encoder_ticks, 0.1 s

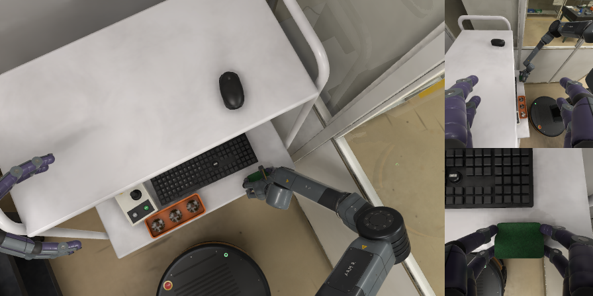R joints 39 69 -96 83 -135 19 -40, 436 -439 702, 34 -1 -94, -3 -100 0, 78, tips 22 -48 176, 22 49 176, -22 50 176, -22 -49 176. L joints 72 46 -42 94 -63 92 -132, 544 49 1481, -8 -75 -66, -100 9 3, 151, tips 22 88 176, 22 -88 176, -22 -88 176, -22 88 176. Torso joints 833. Camera 384 -226 2189, 16 -9 -98, -45 -89 1
2494,2833,952,2991,515,2264,1592,78,22,-48,176,22,49,176,-22,50,176,-22,-49,176,2865,2568,1569,3122,1330,3095,551,151,22,88,176,22,-88,176,-22,-88,176,-22,88,176,833

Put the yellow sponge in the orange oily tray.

2482,2842,994,3066,448,2334,1657,63,22,-46,176,22,46,176,-22,45,176,-22,-47,176,2865,2569,1570,3124,1331,3095,551,151,22,88,176,22,-88,176,-22,-88,176,-22,88,176,833
